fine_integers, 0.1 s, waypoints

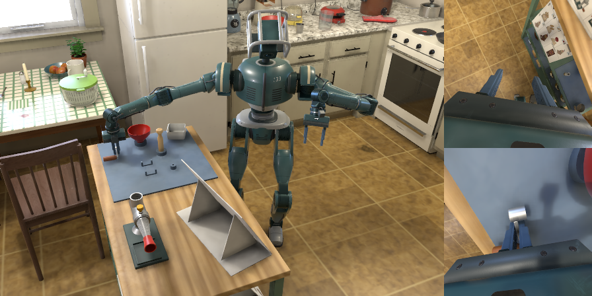R 339 -737 34, 1 0 -100, -40 92 0, 7. L 439 235 220, 42 -7 -90, -15 -99 0, 62. Base. Camera 2118 15 1248, -84 -10 -54, -11 99 0
33880,-73670,3385,-6421,30643,4,700,43856,23471,22047,30235,-2292,6815,6249,0,0,0

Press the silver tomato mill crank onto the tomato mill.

33843,-73642,5075,-6665,30566,16,0,43813,23493,22115,30210,-2302,6806,6249,-1,-1,4
